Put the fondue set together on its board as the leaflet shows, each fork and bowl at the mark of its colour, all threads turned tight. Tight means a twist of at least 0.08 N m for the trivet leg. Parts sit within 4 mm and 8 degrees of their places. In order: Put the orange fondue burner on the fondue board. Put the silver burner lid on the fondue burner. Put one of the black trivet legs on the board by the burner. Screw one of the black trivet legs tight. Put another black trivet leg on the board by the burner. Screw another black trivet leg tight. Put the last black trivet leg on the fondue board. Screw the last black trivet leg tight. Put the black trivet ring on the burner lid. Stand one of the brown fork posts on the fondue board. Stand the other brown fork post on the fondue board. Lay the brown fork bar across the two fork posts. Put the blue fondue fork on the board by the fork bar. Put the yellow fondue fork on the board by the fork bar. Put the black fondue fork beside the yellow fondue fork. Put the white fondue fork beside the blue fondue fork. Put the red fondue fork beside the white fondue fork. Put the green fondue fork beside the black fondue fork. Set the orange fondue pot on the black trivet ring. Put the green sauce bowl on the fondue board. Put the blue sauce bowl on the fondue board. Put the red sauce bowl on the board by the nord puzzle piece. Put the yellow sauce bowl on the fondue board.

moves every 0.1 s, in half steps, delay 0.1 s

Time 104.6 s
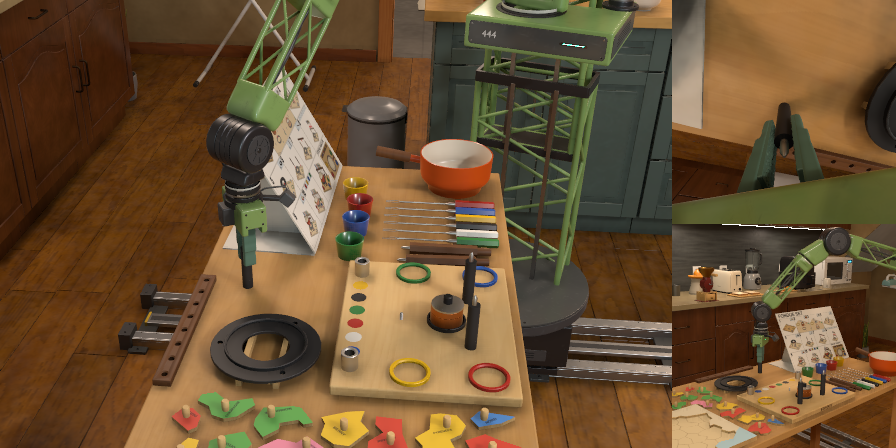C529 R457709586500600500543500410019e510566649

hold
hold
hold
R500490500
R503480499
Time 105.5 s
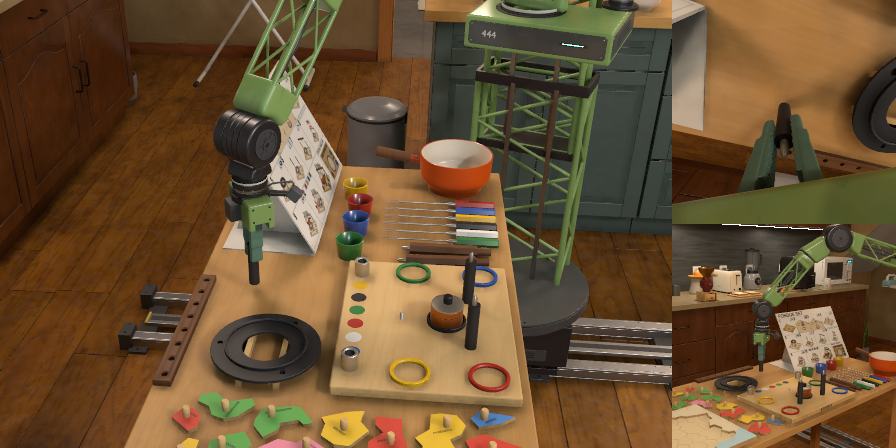C529 R462706583500600500543500410018e513562648

R603478455500488500500
R614476449500486500500
R617474447500484500500
R619476448500484500500
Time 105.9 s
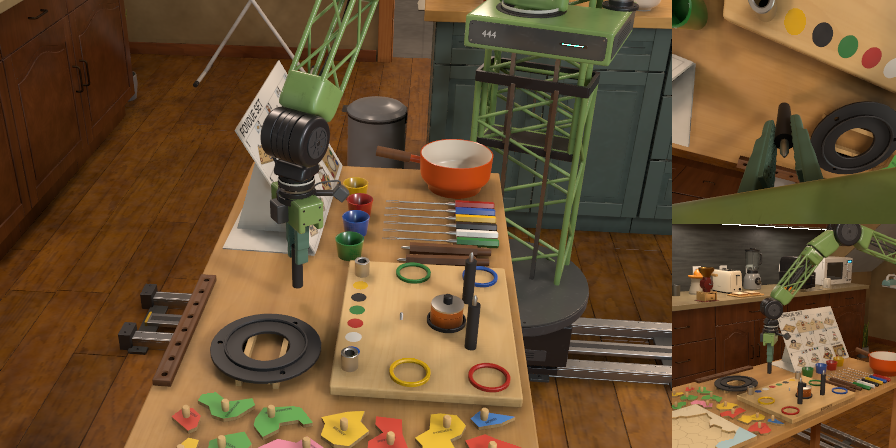C529 R485701573500600500552500414018e527555641

R618480446501486498500
R617482444501486498500
R611488446500488500500
R602494449500490500500
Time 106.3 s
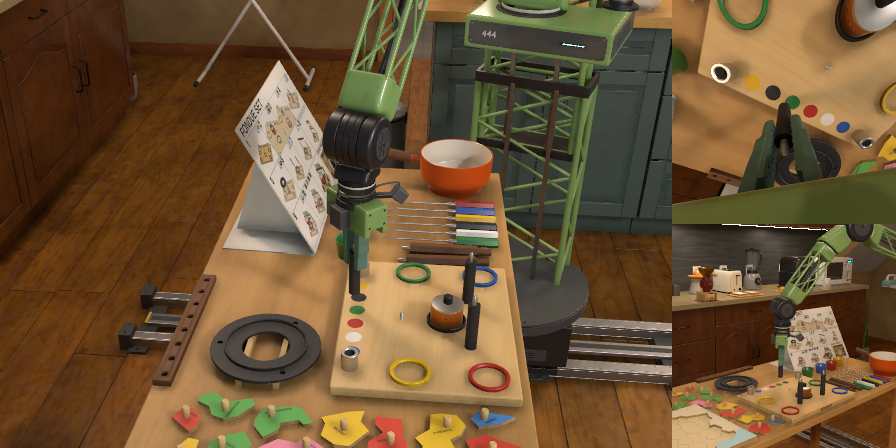C529 R511697561500600500561500421018e544550633

R584498459
R560502470498496499500
R534508481
R515512491
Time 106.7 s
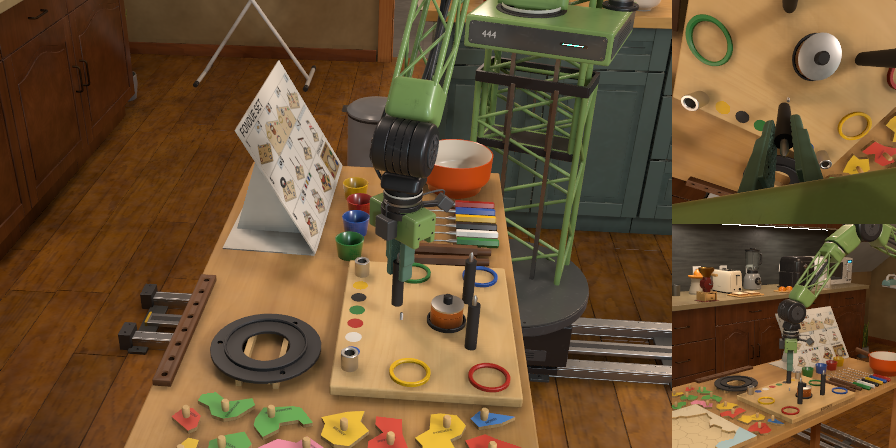C529 R527696553500600500564500424018e557549628

R504510498
hold
R500500500
hold
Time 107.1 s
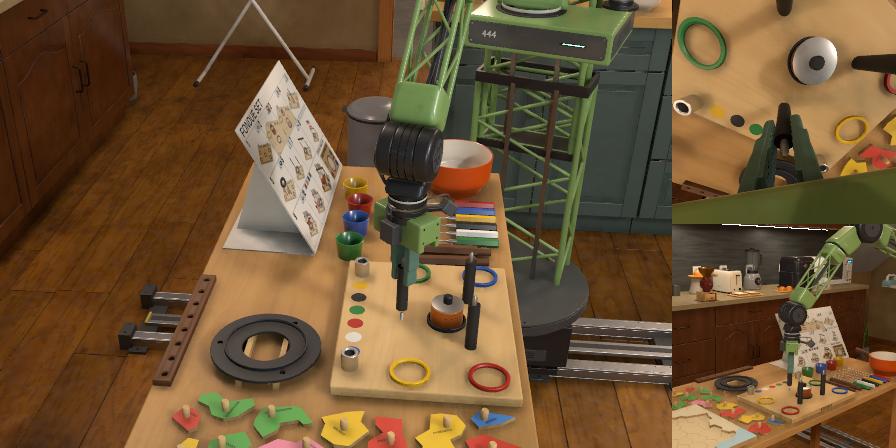C529 R528698552500600499564500424018e558551627

hold
R499498502
hold
hold
R500506500
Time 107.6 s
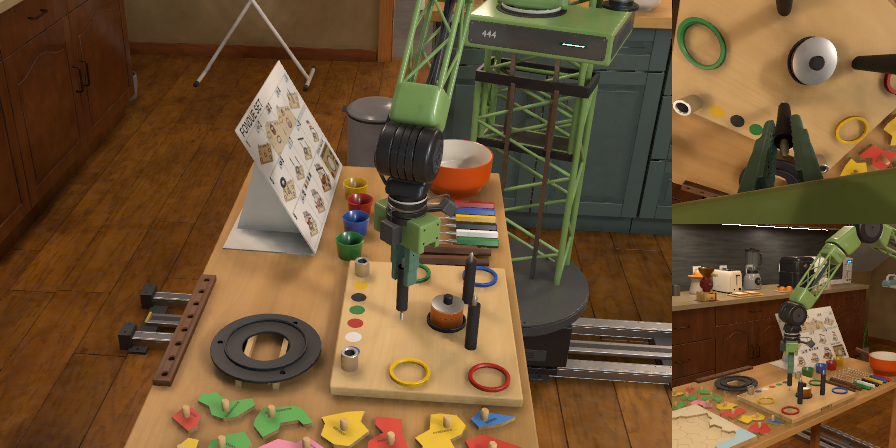C529 R528698552500600499564500424018e558551627

R501514503
R501518503
R500516500
R498514499
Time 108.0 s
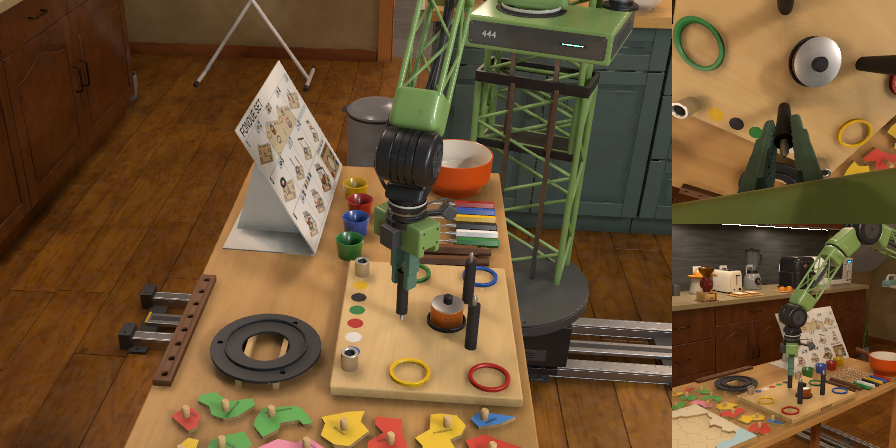C529 R528701553500600500564500424018e557553626

R500514500
R500508500
hold
R500502500500500500500
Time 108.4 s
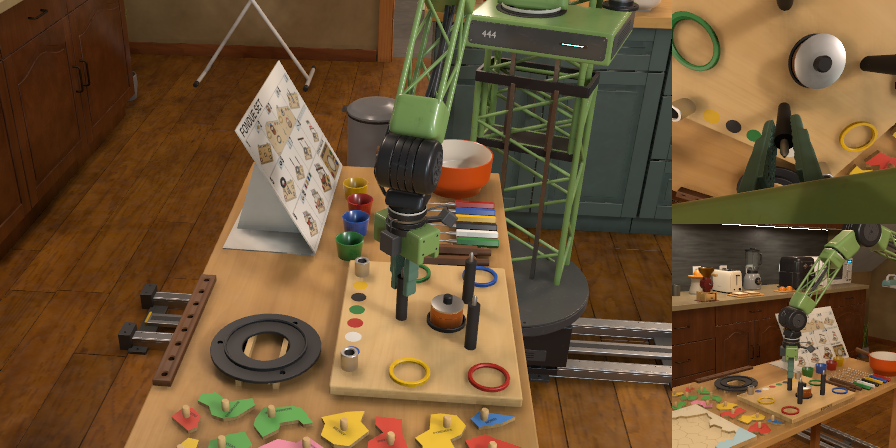C529 R528703553500600500564500424018e557555625

hold
hold
R500502500500516500500
R500502500500536500500
R500502500500556500500
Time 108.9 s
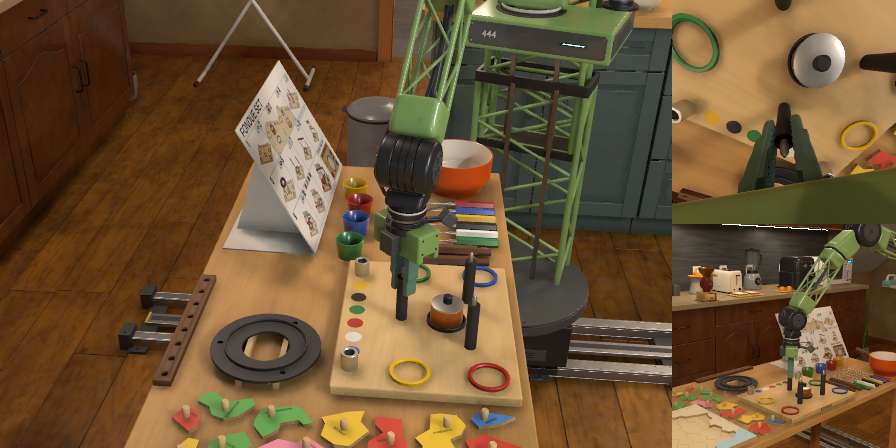C529 R528703553500600500561500421018e557555625

R500502500500572500500
R500502500500580500500
R499500502500582500500
R499500502500580500500
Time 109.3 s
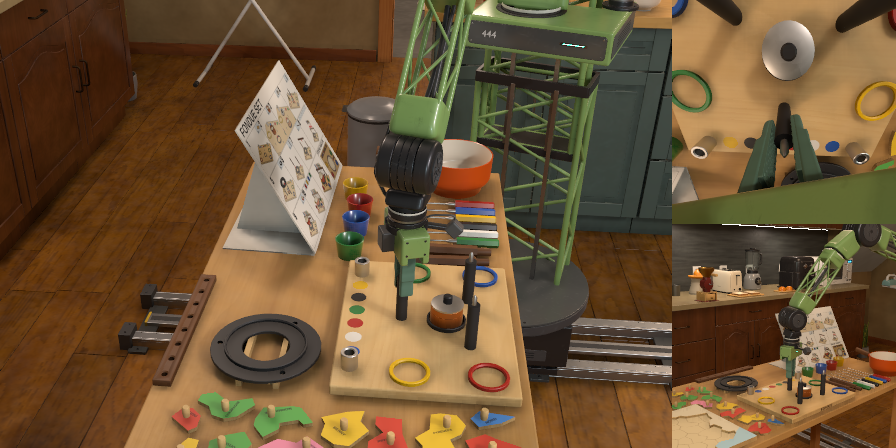C529 R528703552500600500515500401018e557555625

R501500503500580500500
R501500503500582500500
R501500503500582500500
R500500504500580500500
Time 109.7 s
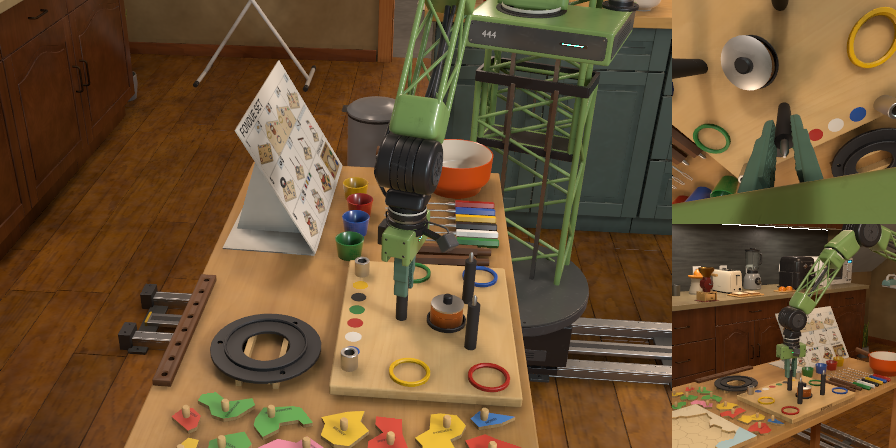C529 R528703552500600500455500411018e557555625

R500500504500580500500
R500500504500582500500
R501500506500582500500
R501500506500580500500
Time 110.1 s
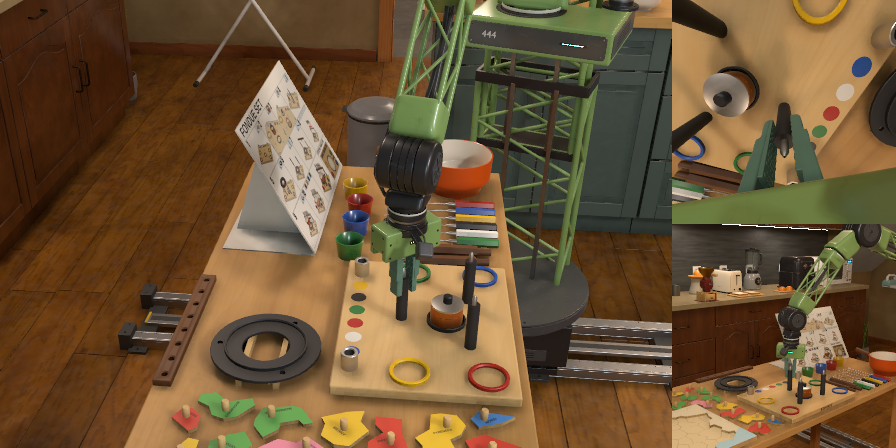C529 R528703552500600500412500453018e557555625

R501500506500580500500
R501500506500582500500
R501500506500582500500
R503500507500580500500
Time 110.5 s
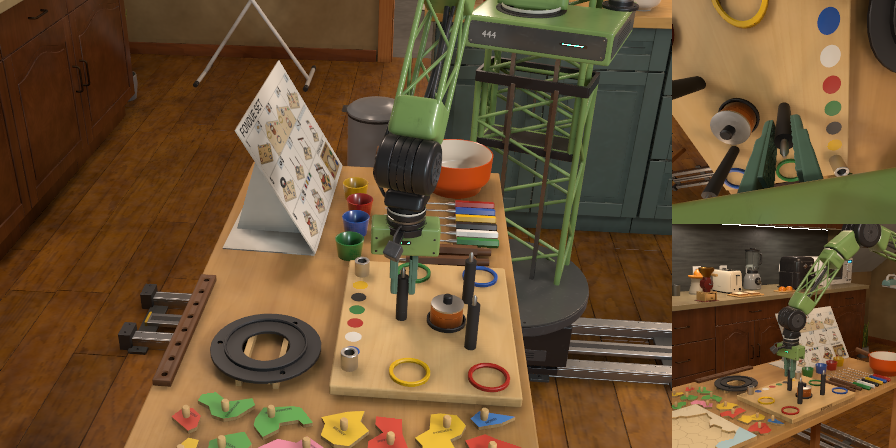C529 R528703552500600500401500513018e557555625

R504500505500580500500
R504500505500580500500
R504500505500580500500
R504500505500582500500
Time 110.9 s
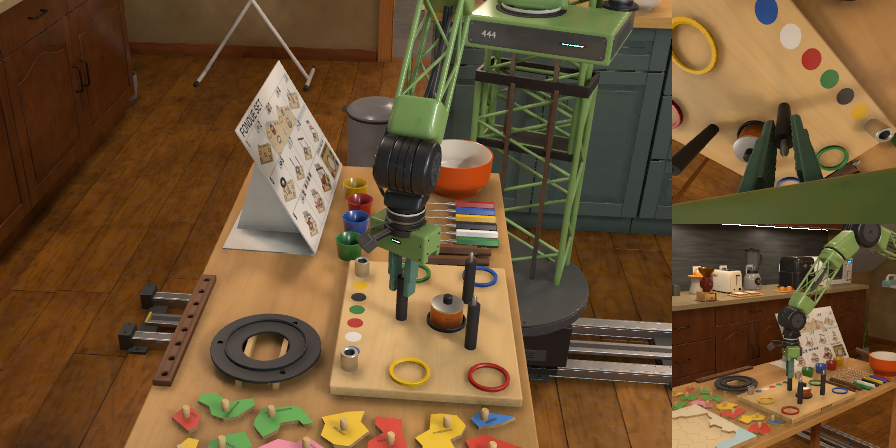C529 R528703552500600500426500568018e557555625

R504500505500582500500
R505500503500580500500
R505500503500580500500
R505500503500580500500
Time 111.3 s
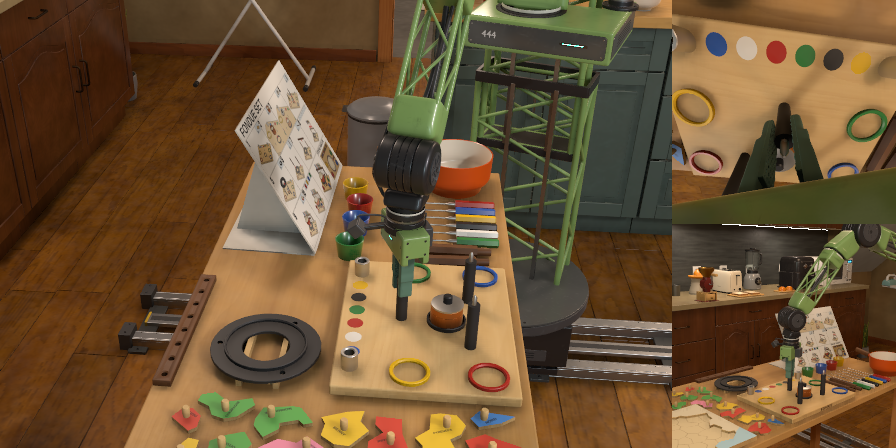C529 R528703552500600500479500598018e557555625

R505500503500582500500
R506500502500582500500
R506500502500580500500
R504500500500580500500
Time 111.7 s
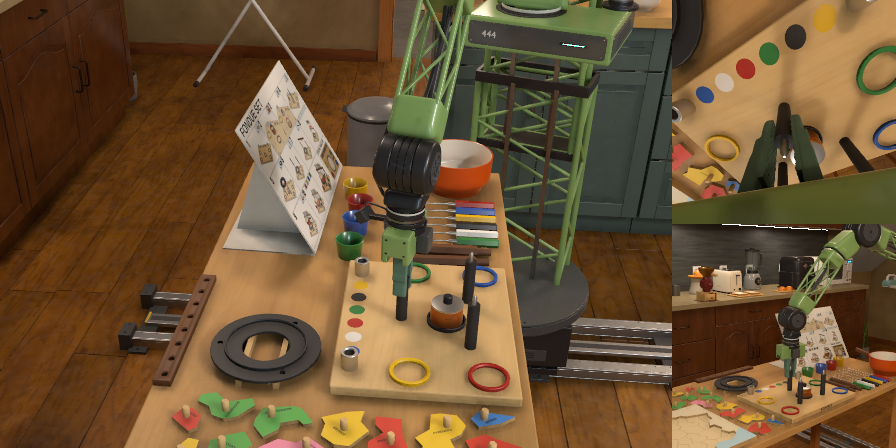C529 R528703553500600500540500592018e557555625

R504500500500580500500
R504500500500580500500
R504500500500582500500
R504500500500582500500
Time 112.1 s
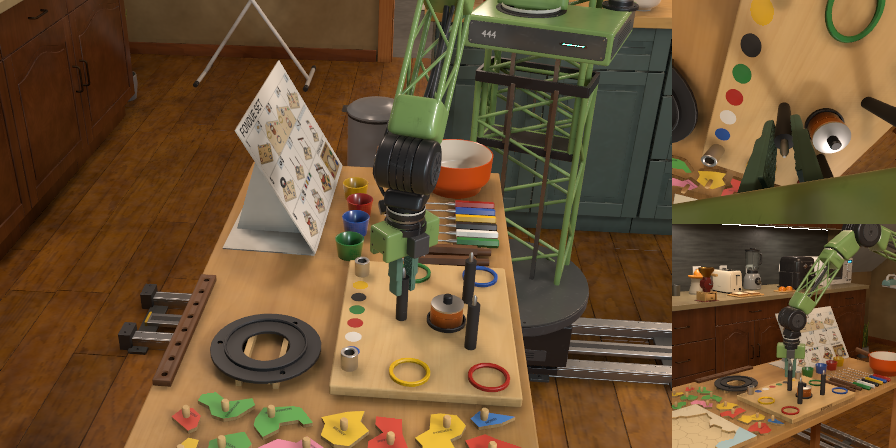C529 R528703553500600500585500553018e557555625

R503500499500576500500
R503500499500564500500
R503500499500546500500
R503500499500524500500
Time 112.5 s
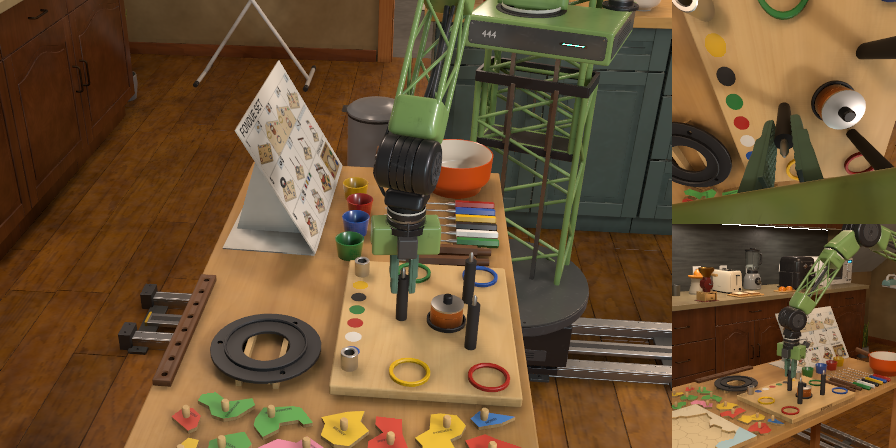C529 R528703553500600500600500499018e557555625

hold
hold
R503500499500482500510
R503500499500462500509
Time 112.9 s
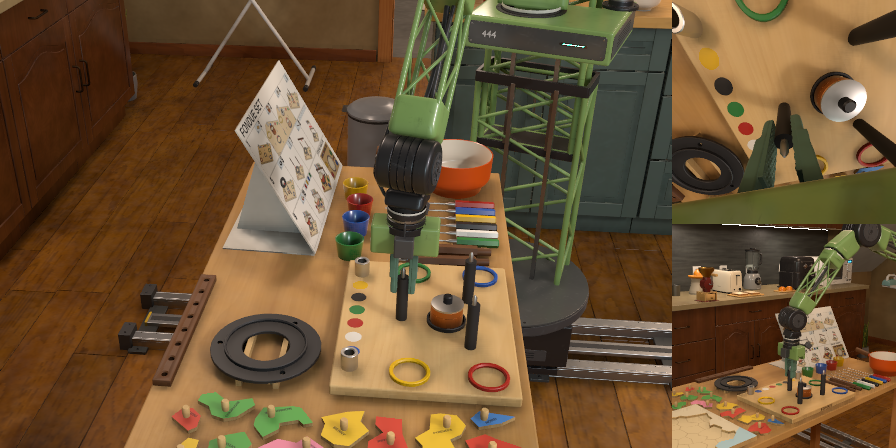C529 R528703553500600500599500488018e557555625

R501500498500442500500
R500500500500426500500
R500500500500420500500
R500498500500420500500
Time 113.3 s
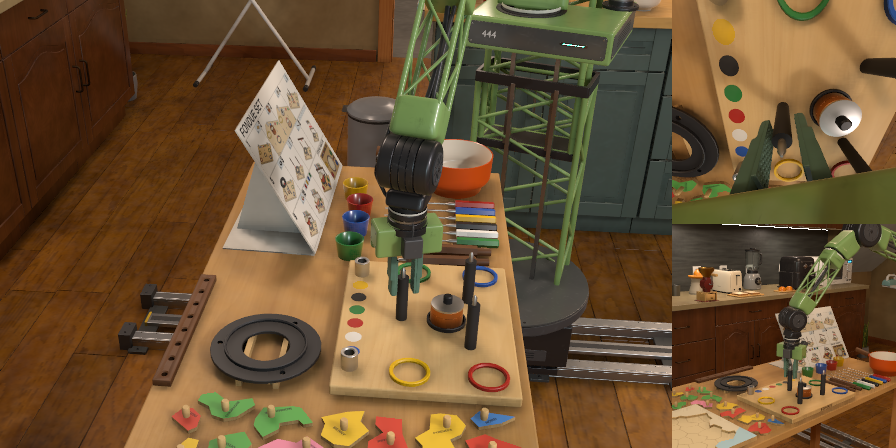C529 R528703553500600500596500528028e557555625

R500500500500420500500
R500500500500420500500
R500500500500420500500
R500500500500420500500
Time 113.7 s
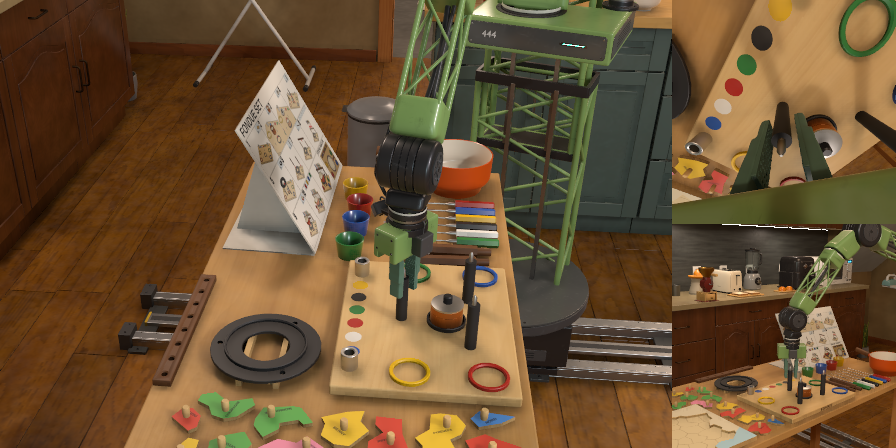C529 R528703553500600500562500578028e557555625

R500500500501420498500
R500500500501420498500
R500500500500420500500
R500500500500420500500
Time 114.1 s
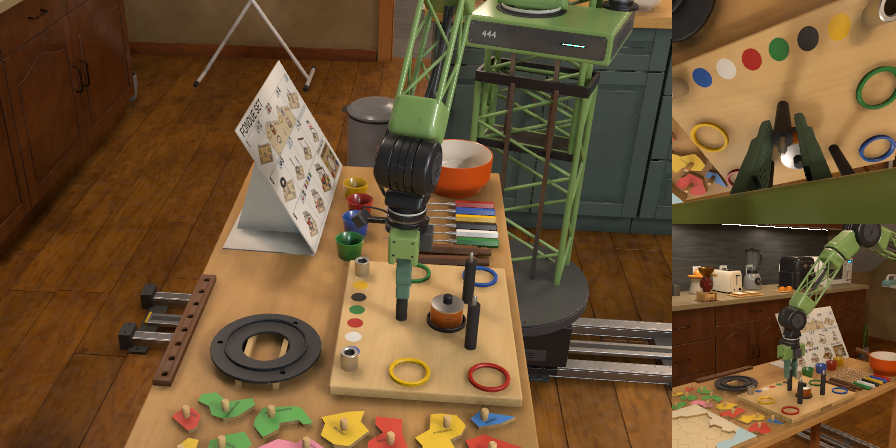C529 R528703553500600500506500600028e557555625

R500500500500420500500
R500500500500420500500
R500500500500420500500
R500500500500422500500
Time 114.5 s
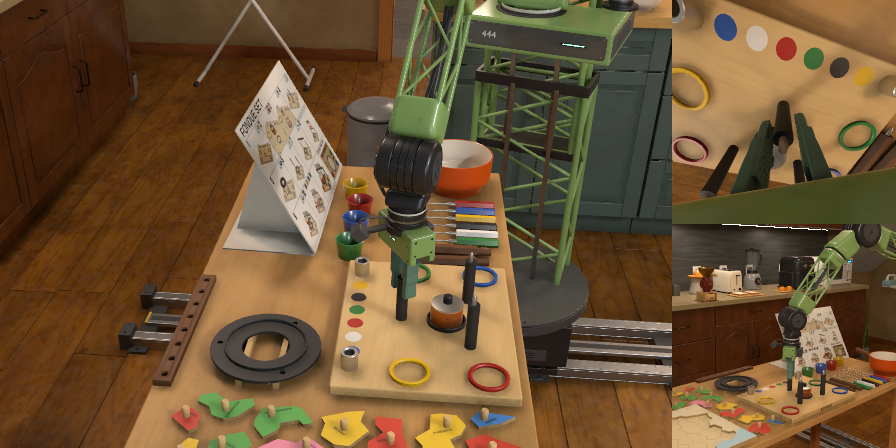C529 R528703553500600500448500585028e557555625

R500500500500422500500
R500500500500420500500
R500500500500420500500
R500500500500420500500
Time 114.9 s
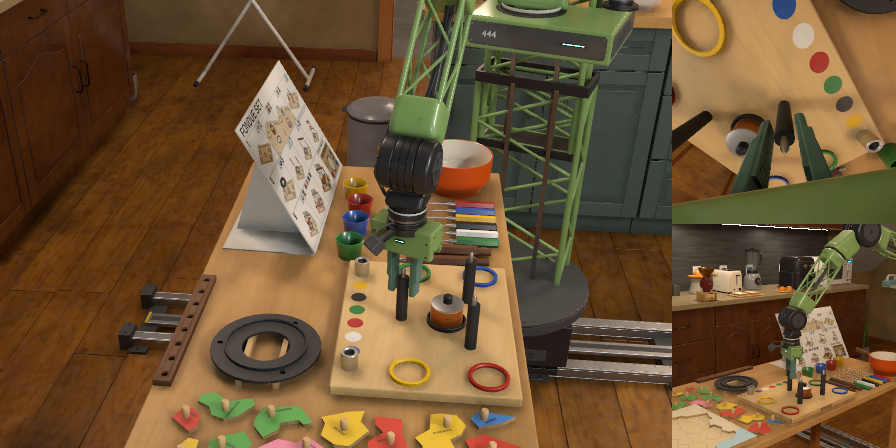C529 R528703553500600500409500541028e557555625

R500500500500420500500
R500500500500420500500
R500500500500420500500
R500500500500420500500
